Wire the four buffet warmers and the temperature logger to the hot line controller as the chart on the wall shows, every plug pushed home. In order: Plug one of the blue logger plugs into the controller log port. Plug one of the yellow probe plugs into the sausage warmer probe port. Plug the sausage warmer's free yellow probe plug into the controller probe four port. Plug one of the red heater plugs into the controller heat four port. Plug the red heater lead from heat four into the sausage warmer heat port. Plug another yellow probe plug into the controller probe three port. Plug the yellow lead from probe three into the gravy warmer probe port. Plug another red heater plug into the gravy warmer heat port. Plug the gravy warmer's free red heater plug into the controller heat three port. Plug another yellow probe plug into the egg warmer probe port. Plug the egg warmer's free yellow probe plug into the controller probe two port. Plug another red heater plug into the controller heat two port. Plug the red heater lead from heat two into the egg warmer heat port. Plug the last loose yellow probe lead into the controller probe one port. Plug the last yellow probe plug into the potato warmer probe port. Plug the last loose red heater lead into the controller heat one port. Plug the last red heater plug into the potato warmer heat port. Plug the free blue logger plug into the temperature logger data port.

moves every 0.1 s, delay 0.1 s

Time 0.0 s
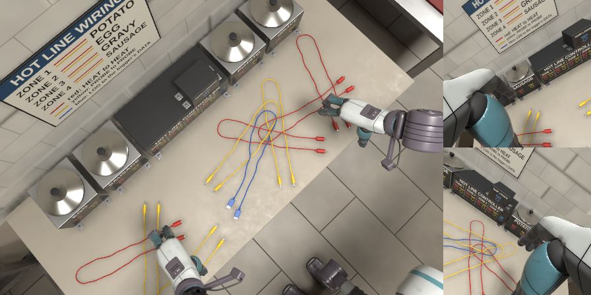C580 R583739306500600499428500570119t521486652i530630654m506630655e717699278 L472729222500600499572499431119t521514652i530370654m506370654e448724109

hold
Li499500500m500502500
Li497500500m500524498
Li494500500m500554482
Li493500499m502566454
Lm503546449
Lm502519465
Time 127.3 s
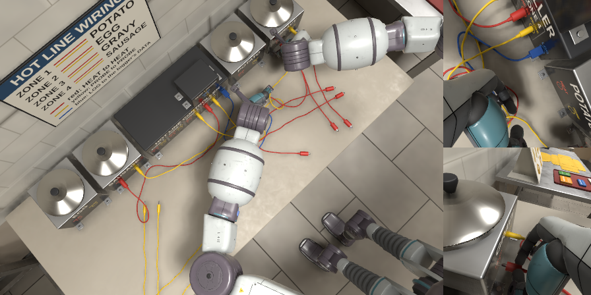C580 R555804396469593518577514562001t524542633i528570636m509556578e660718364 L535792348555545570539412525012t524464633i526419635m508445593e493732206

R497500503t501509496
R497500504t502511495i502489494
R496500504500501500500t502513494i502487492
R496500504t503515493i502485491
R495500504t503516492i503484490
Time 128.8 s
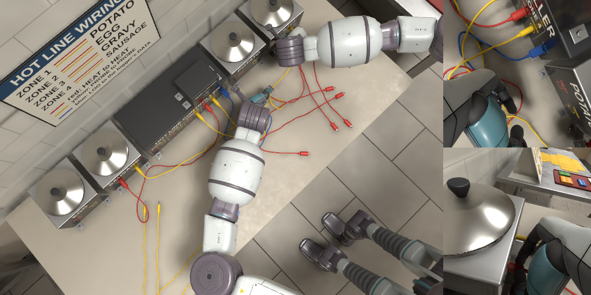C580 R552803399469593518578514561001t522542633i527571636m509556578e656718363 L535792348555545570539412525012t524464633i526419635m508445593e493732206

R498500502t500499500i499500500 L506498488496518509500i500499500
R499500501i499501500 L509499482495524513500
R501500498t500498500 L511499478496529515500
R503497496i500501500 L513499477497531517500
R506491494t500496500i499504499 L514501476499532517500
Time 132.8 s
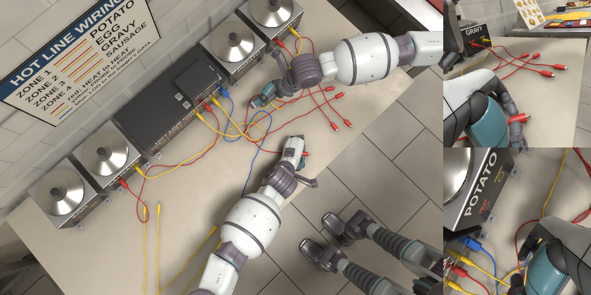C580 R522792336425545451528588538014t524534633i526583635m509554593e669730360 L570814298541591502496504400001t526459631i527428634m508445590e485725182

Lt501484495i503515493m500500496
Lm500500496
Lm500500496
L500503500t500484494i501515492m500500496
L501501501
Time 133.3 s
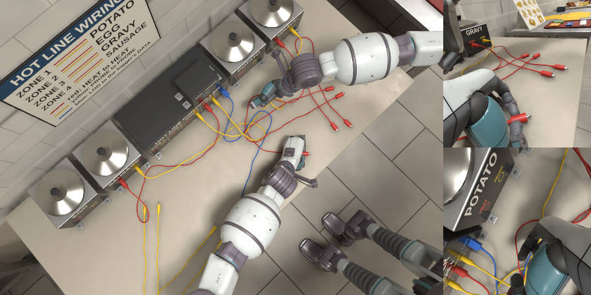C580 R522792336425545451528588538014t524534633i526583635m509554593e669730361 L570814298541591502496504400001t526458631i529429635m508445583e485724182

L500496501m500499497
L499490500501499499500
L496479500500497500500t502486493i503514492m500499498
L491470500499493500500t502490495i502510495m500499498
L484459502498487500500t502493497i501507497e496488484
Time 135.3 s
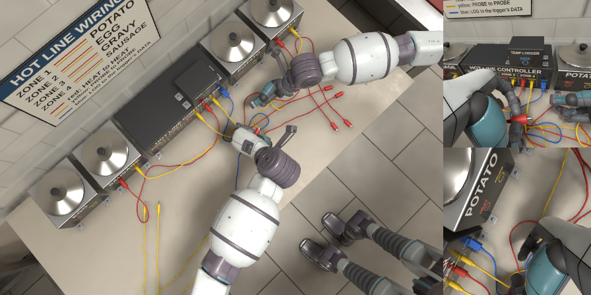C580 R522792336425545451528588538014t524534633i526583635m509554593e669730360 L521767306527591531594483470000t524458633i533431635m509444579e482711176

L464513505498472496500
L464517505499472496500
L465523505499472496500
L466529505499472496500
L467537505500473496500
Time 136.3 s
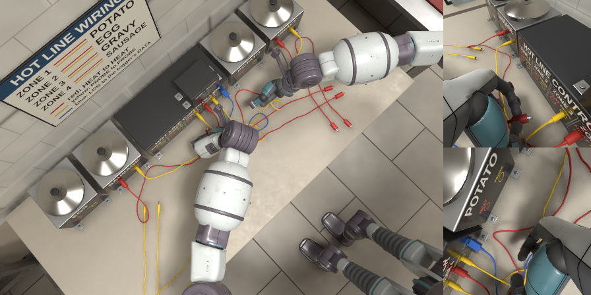C580 R522792336425545451528588538014t524534633i526583635m509554593e669730361 L485794311504589546576467556000t525458633i533430635m509444579e488728190

L484518512501494500500
L491509509
L496503505
Lt506483491i497513494m500500499
Lt504488494i496509496m500499498
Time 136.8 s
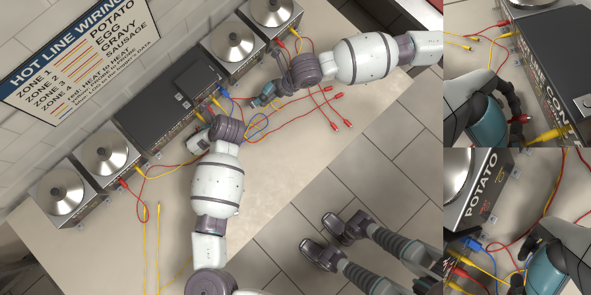C580 R522792336425545451528588538014t524534633i526583635m509554593e669730361 L478803316501588547569466564000t525458633i533430635m509444579e490731196

Lt503490495i497507497m500499499
Li500507496
Lt501491496i501507496m500500501
L499501500
L497502503501501501500
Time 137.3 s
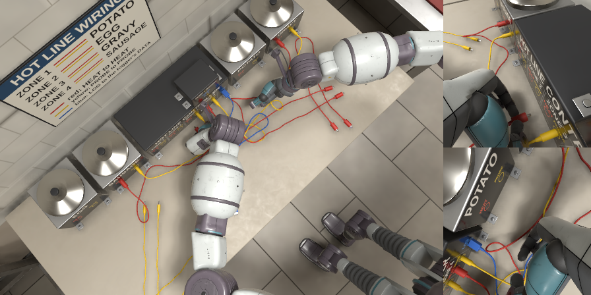C580 R522792336425545451528588538014t524534633i526583635m509554593e669730361 L478803316500588547569466564001t528458632i527428637m509443577e490732196

L495503507502502502500
L493503510502503502500
L491503511
L490501510501501501500
L492500509
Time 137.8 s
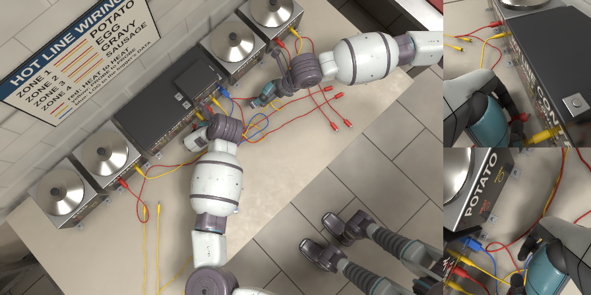C580 R522792336425545451528588538014t524534633i526583635m509554593e669730361 L475804320500587549572466561001t527458632i527428637m509444578e491732198

L494499506500498501500
L497499504500496500500
L497499503500495500500
L496500503500495500500t501490496i502510495
L496500503500495500500t501488495i502512494
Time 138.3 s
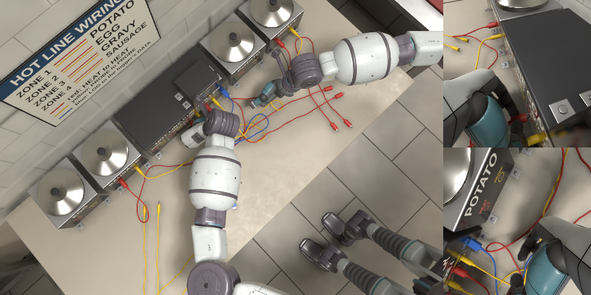C580 R522792336425545451528588538014t524534633i526583635m509554593e669730361 L473804323498587549570466563001t527458632i527428637m509444578e492732201

L496500504500496500500t502486493i502513492
L496500504500497500500t503484492i503515491
L495500504500497500500t504482491i503516491
L494500504500497500500i503517491
L494500505500497500500t505482490
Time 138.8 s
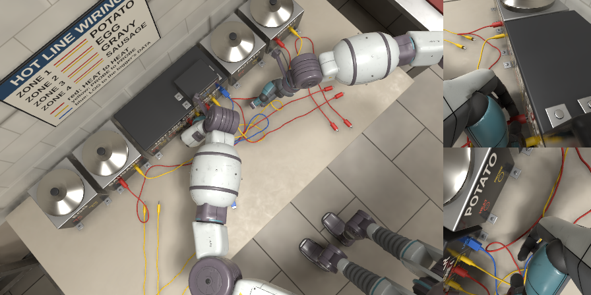C580 R522792336425545451528588538014t524534633i526583635m509554593e669730361 L472804324495587549566466567001t524457632i527429636m509444578e493732204

L494500505
L495500505500499500500i497518488
hold
Lt508482490
Li501517489
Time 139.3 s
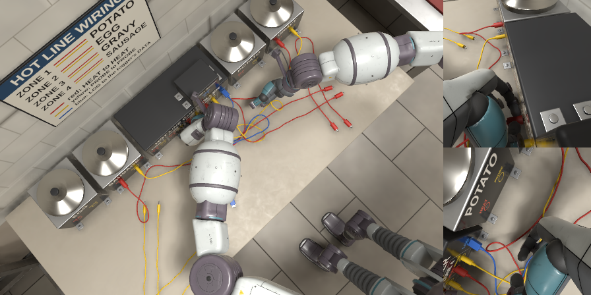C580 R522792336425545451528588538014t524534633i526583635m509554593e669730361 L470804325493587549564466569001t522457632i529429636m509444578e493732206

hold
hold
hold
L498500501t504487494i500512493
Lt501497499i500503499
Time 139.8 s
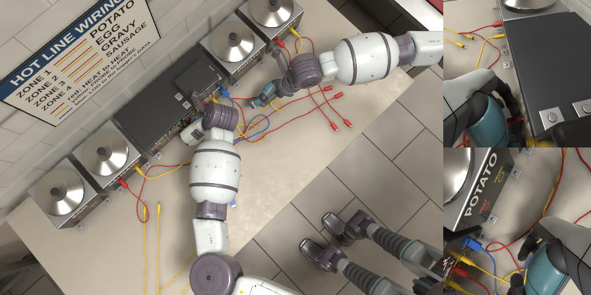C580 R522792336425545451528588538014t524534633i526583635m509554593e669730361 L470804325493587549564466569001t525458632i530429636m509444578e493732206

L499501500t500501500i500499500
L501501499
L504501497500499499500t500501500i500499500
L508501494499498499500t500501500i500499500
L511501490498497498500t500502500i500498500
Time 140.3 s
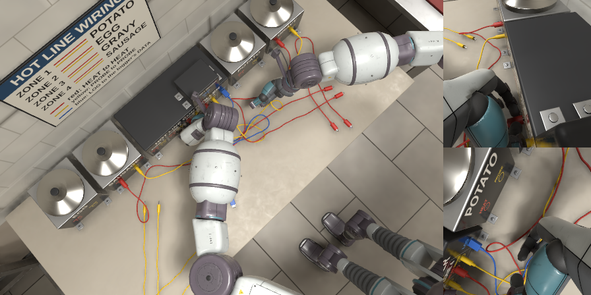C580 R522792336425545451528588538014t524534633i526583635m509554593e669730361 L471804325493587549563466569003t525459633i529428636m509444578e493732205

L512501489498497498500t500497500i498503498m500502515
L508501491t500492498i499509496m500502511
L504501495t501488496i501512494m500501504
L501500497t501487494i502512494m500500496
L500500499500499499500t500501501i500499501m500500504
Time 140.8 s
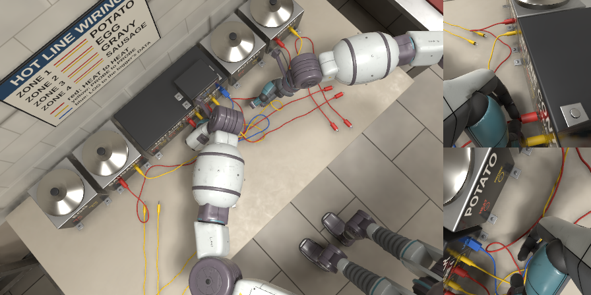C580 R522792336425545451528588538014t524534633i526583635m509554593e669730361 L475805320493588547560466572000t524454632i528433633m509446588e493733203

L500500499t501494498i501505498m500500504
L499499499t502487494i502512494m500499500
L498497501i502511494m500500496
R500500500 L496496504t501491496i500508496m500500496
L494497507i499509496m500500496
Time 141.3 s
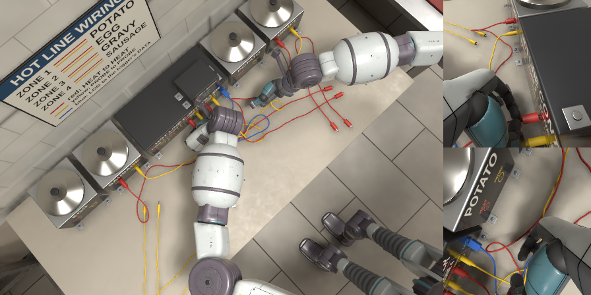C580 R522792336425545451528588538014t524534633i526583635m509554593e669730361 L475804320494588547559466573000t524454632i531434635m509445587e493733203

L492498509t503489495i499511494m500500496
L492500509t504487494i502513493m500500496
L492500508t504486494i502514492
L494500506t504493496i502507495m500500501
L496501505t503505501i500494498m500500507
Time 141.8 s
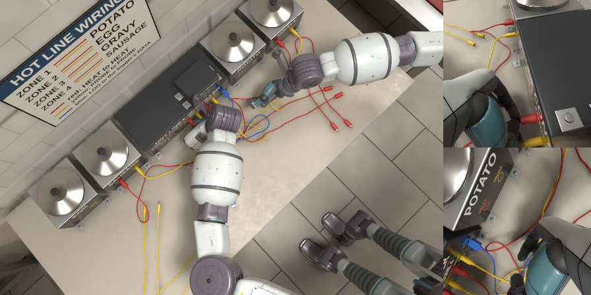C580 R523791335425545451528588538014t524534633i526583635m509554593e669730360 L474803321494588547559466573000t522453632i528433636m509446582e493733204

L498502503t502513502i498486500m500501509
L500501499t501515503i497484501m500499508
L501501498t501514503i497487502m500500505
Lt500504499i499496500
Lm500500501
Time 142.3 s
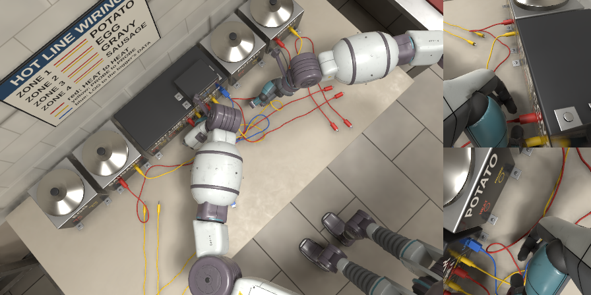C580 R522792336425545451528588538014t524534633i526583635m509554593e669730361 L474804321493588547559466573015t524466635i525417636m509446592e493733204

Li500502500
L500499500t500499500i500501500
L501497498
L501493494t500499500i500502500
L501488487499501501500t500496500i500504500
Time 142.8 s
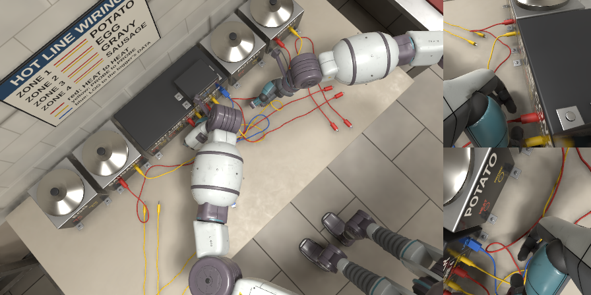C580 R522792336425545451528588538014t524534633i526583635m509554593e669730361 L475803321494588547559466573014t524466633i526417636m509446593e493733204

L498485479499503501500t501497498i501504498m500500499
L491488467498507502500t500501500i500501500m499500500
L481494454497510504500t500499500i500501500m500500501
L472499445496514505500t500496499i501506499m500500499
L468502440496516506500t500500501i500501500m501500500
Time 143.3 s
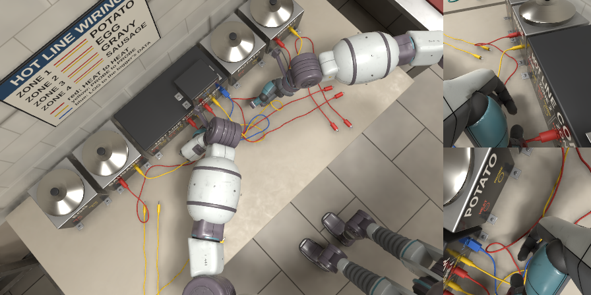C580 R522792336425545451528588538014t524534633i526583635m509554593e669730361 L471798307494589545566470568011t524465633i526421635m508446593e488728190

L467504438496517506500t500501500i500501500
L467505437496517507500t500500501i500497501m500500501
L467504437497517507500e500481432
L467503437498517508500i500499500e505480432
L467503437498517508500e509481432
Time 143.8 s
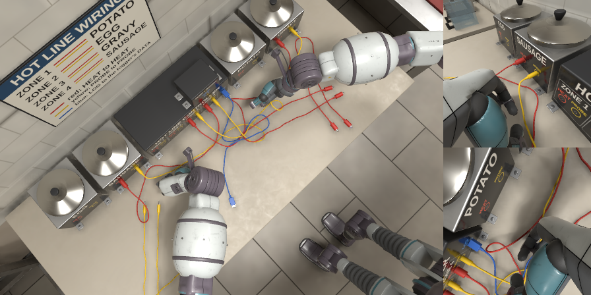C580 R522792336425545451528588538014t524534633i526583635m509554593e669730361 L455800276496592540586483547008t524463633i527422635m509446593e484721156

L467504437498517508500e514483434
L467506437499517507500e517483436
L467504438500517508500e520482439
L468504439501516508500e522483444
L471504443501515507500e521484453
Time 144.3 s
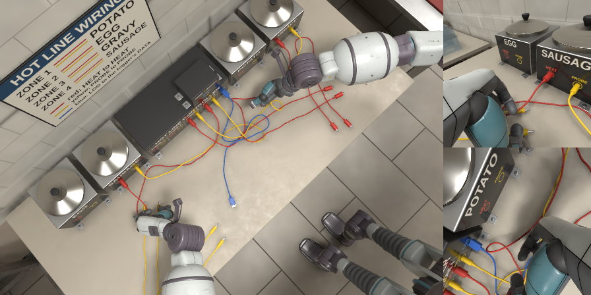C580 R522792336425545451528588538014t524534633i526583635m509554593e669730361 L438802245495592538598497519008t525462633i526422635m509446593e491711124

L478503456501511505500
L485502471501508503500
L492501487501504502500
hold
hold
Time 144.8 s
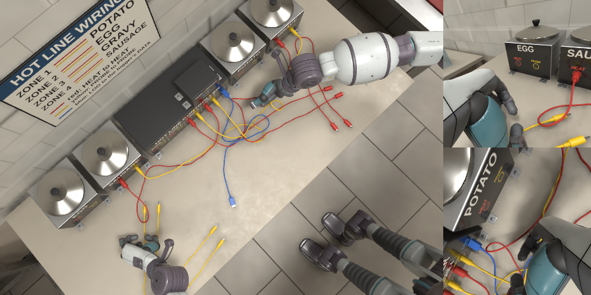C580 R522792336425545451528588538014t524534633i526583635m509554593e669730361 L427803225495591540600505501008t524462633i526422635m509446593e498706108

hold
L500504500
L500509501
L501517502
L501521503t500498500i500501500
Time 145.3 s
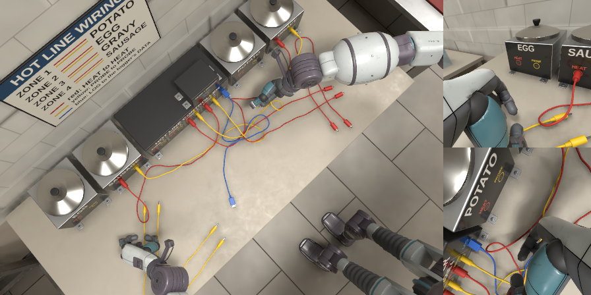C580 R522792336425545451528588538014t524534633i526583635m509554593e669730361 L428806226495591540600505501008t525462633i526422635m509446593e498707109

L500521503t499495500i500504501
L500517502
L500512500t500496500i501505500
L500507500i501506500
Lt500498501i501506500
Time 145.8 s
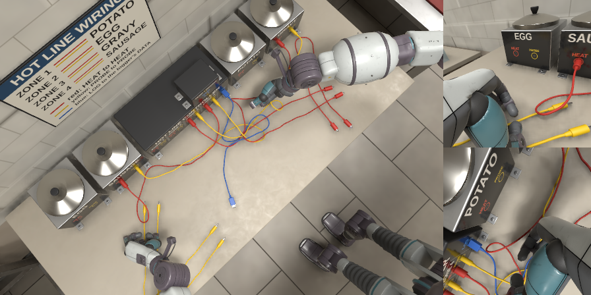C580 R522792336425545451528588538014t524534633i526583635m509554593e669730361 L428813227495591541600505501001t524457633i527426636m509446593e497710112

L500505500t499498501i500505500
L499505500t499498501i500506500
L499505500500500500500t499497501i500505499
Lt499497501i501505499
Lt499497501i501504499
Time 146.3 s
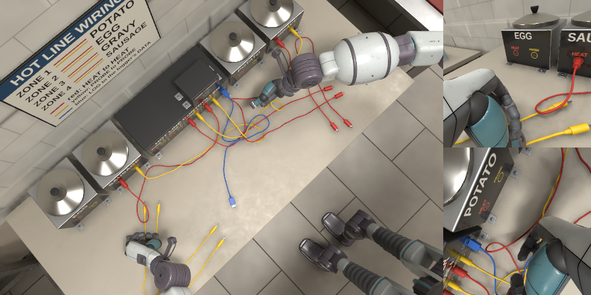C580 R523792336425545451528588538014t524534633i526583635m509554593e669730361 L428814226495591541600505501000t525454632i528435636m509446593e497711112

L499503500t499497501
L498501499500500500500t499498499i500504497
L497498496500501500500t500491495i502511493m500500497
L496496491500502500500t502484491i504516488m500501496
L494494483500505500500i504517488m500501496
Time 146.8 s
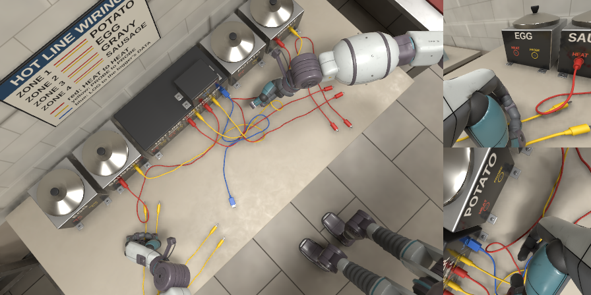C580 R522792336425545451528588538014t524534633i526583635m509554593e669730361 L428813226495591541600505501000t525453633i528436636m509446592e497710111

L492495475500507500500t501487493i503513491m500500496
L490498469501509500500t500491495i502510493m500500496
L489500467501509500500t501489494i503512492m500500496
L490501468500509500500t500487493i502514490m500500496
L490501472500508500500
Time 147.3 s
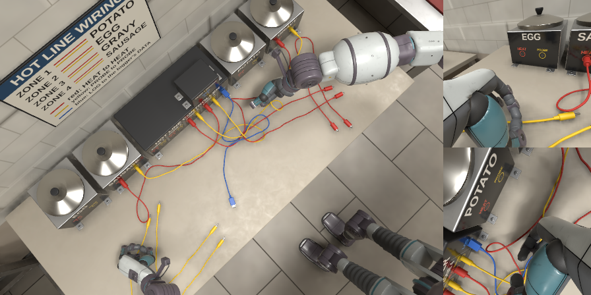C580 R522792336425545451528588538014t524534633i526583635m509554593e669730361 L424812214500591541599505489000t526453633i530436636m509446586e501706103

L492502478500506500500t500494496i501505494m500500501
L495503486500504500500t500507499i499489499m500502504
L498503494t499517500i497477500m500500509
L499502497500501500500t499518501i497479500
Lt499513501i498487500
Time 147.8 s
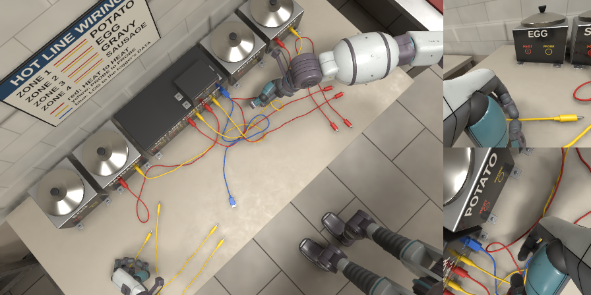C580 R522792336425545451528588538014t524534633i526583635m509554593e669730361 L420813204504591541598505479002t525459632i527425635m509447588e503703100

Lt500505501m500499502
L501501500i500499500
hold
L500500500
Lt500502500i500498500
L500497500t500507501i499495500
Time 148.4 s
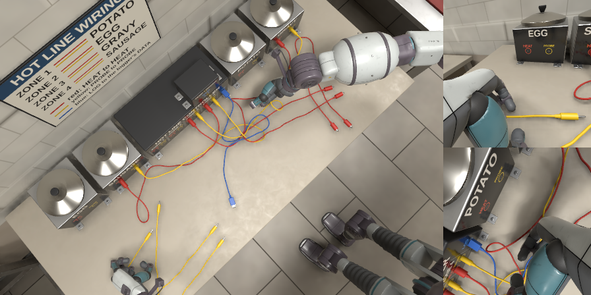C580 R522792336425545451528588538014t524534633i526583635m509554593e669730361 L421813204504591541598505479021t524471633i525413635m509446593e503703100

L500494500t498508503i499493503
L500491500t499506503
L500490500t500502502
L500489500
L500488500
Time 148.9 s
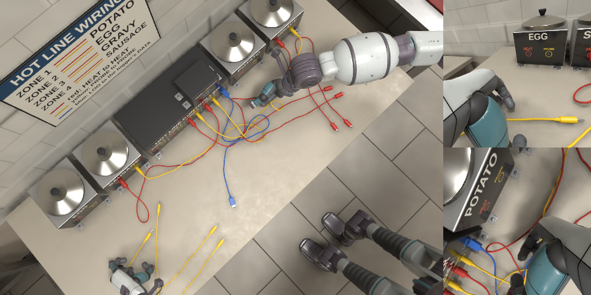C580 R522792336425545451528588538014t524534633i526583635m509554593e669730361 L420809204504591541598505479032t523479637i524406638m509446593e504702098

L500487500
L500485500t500498496i500502497
L500483500t500494496i501505497
L500482500t500491497i501508498
L500486500t500490500i501510500
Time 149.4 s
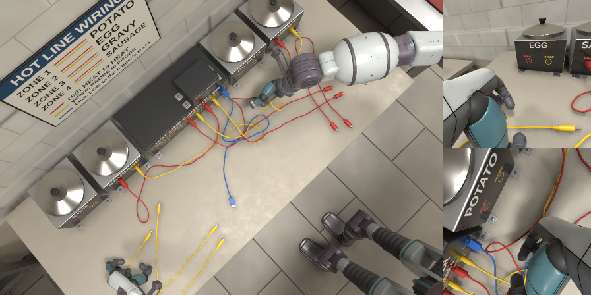C580 R522792336425545451528588538014t524534633i526583635m509554593e669730361 L420803204504591541598505479028t524476634i524408635m509446593e506700096

L500490501t500498500i500503499m500500499
L500494500t500502500i500501500m499500500
L500496500t500501500i500502500
L500498500t500498500
L500498500t500496500
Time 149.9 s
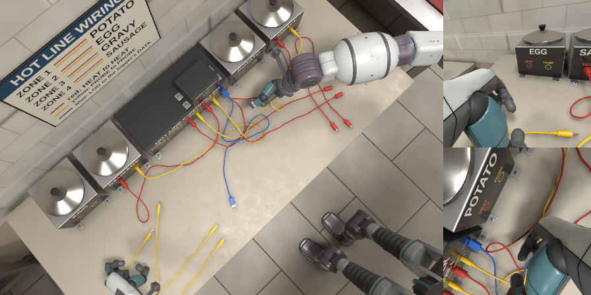C580 R522792336425545451528588538014t524534633i526583635m509554593e669730361 L420798204504591541598505479019t524470633i525415635m508446593e507698095

Lt501495498i501505498m501500499
Lt501489497i502511496m501500496
Lt500499500i500499500m501500500
Lm500500502
R499500499 L500501501500501500500i499495503
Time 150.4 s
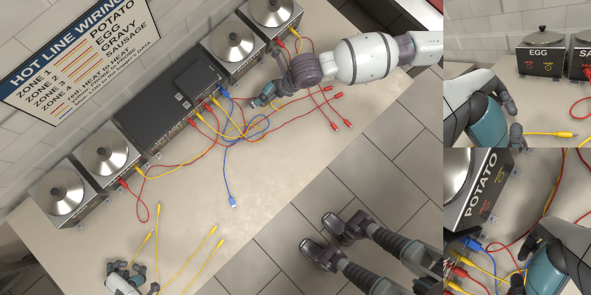C580 R522792336425545451528588538014t524534633i526583635m509554593e669730361 L420797204504591541598505479006t525461631i527424633m509446590e507698094

R493499493 L503500506500505500500i500501501
R485498486 L506500511500509500500t500498499i500505499m500500498
R477496479 L509504516500513500500t500499500i500501499m500500499e493497508
R473496476 L510510518500516499500i500499500m500500501
R470496474 L510512522500518500500t500500501m500500501
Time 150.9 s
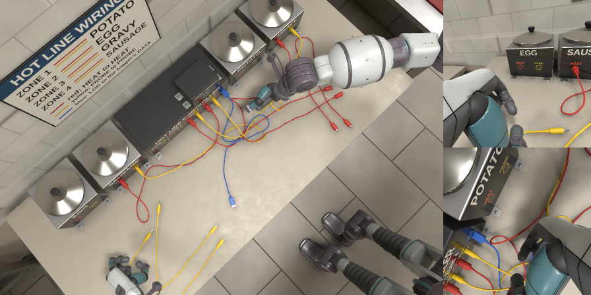C580 R516791330425545451528588538014t524534633i526583635m509554593e660732359 L424798208509591540594505467010t524464632i526421634m509446592e504698098

R463496467 L509514520500516500500
R454495459499500500500e448504488 L508515516500512500500
R448495451 L505511509500508500500
R446496450
R447499449 L500501500
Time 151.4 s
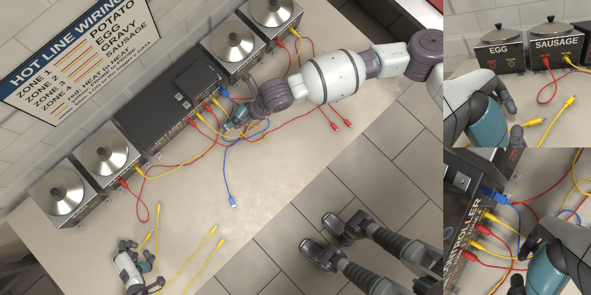C580 R497789313426544450528589537014t524534633i526583635m509554593e641734355 L428804216518591537585505447011t524464633i526420635m509446593e501700103

R447499451
R447501451
R447502451
R447503451
R447504451
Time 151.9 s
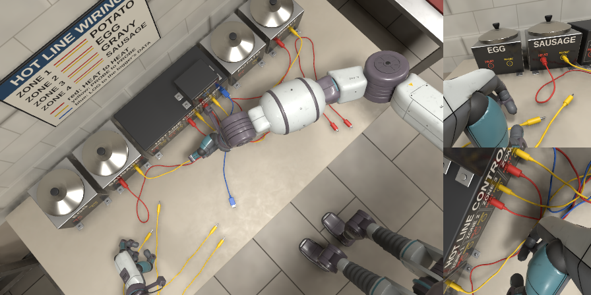C580 R469789288426545450528588537014t524534633i526583635m509554593e610736339 L428805216518591537584505446011t524464633i526420635m509446593e500700104

R448505452500501500500
R451507454
R461506464
R473505475e473490471
R486502488e484488486
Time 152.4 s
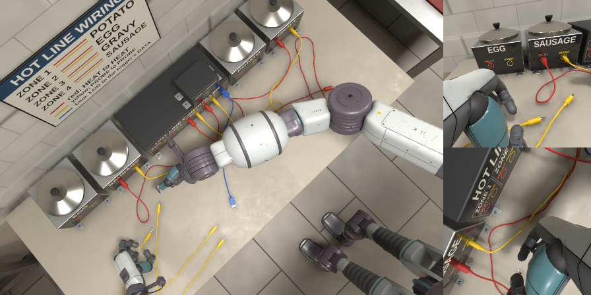C580 R444791264426545450528589537014t524534633i526583635m509554593e585736316 L428805216518591537584505446011t524464633i526420635m509446593e500700104

R495500496
hold
R500501501500500500500
hold
R500500500
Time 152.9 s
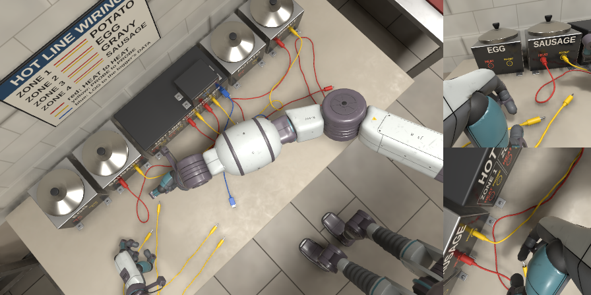C580 R441792261426545450528588537014t524534633i526583635m509554593e581733312 L428805216518591537584505446011t524464633i526420635m509446593e500700104

L501502503
L503505508
L505510514
L505515519500501500500t500499500
L505518518t500496500i500504500
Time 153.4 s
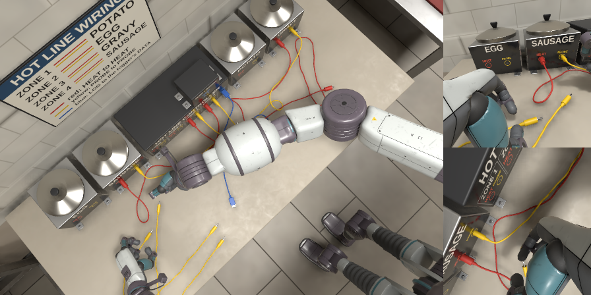C580 R441792261426545450528588537014t524534633i526583635m509554593e581733312 L429806219518591537584505447011t524464633i526420635m509446593e499701106

L503518511t500495500
L501514505i501504500
L500509501t500501500i500501500
Lt500497498i501505498m500500498
Lt501490495i502511495m500501496
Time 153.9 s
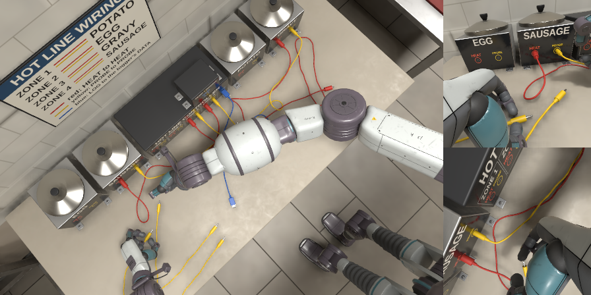C580 R441792261426545450528588537014t524534633i526583635m509554593e581733312 L430813224518591537584505446004t525460633i527424635m509446593e496703111

Lt501486494i502514493
Lt499502502i499496502m500500499
L499502500t499503503i499494503m500500503
Lt499499501i500501501m500499503
L500504500m500499500
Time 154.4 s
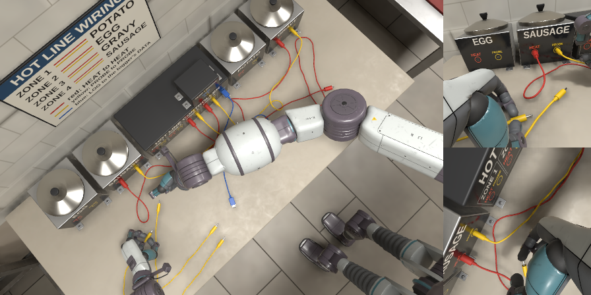C580 R441792261426545450528588537014t524534633i526583635m509554593e581733312 L430814224518591537584505446000t525457632i527426634m509446590e496704111

Li501505498m500499497
L500505500t500497499i501504499
L500506500t499498500i500502500m500500497
Lm500500499
L500505500i500502499
